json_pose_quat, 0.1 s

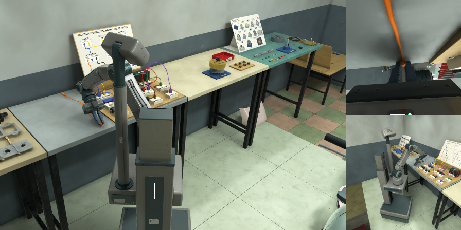R 260 316 868, -59 -48 -65, 62 -78 0, 12. Base. Camera -1247 -33 1808, 86 -2 -50, 0 -100 4
{"arm": {"position": [0.260, 0.316, 0.868], "rotation": [0.140, 0.858, 0.300, -0.394], "gripper": 0.012}, "base": [0.000, 0.000, 0.000]}

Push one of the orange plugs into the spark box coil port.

{"arm": {"position": [0.260, 0.316, 0.872], "rotation": [0.138, 0.861, 0.301, -0.387], "gripper": 0.000}}
